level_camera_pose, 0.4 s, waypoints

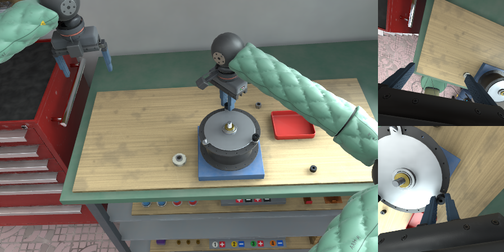R 56 771 710, 0 100 0, -67 0 74, 18. L -334 607 721, 0 100 0, 99 0 10, 110. Camera 930, -6 77 63, 100 8 0
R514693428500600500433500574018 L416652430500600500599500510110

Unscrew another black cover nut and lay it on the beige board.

R514692427500600500400500495000
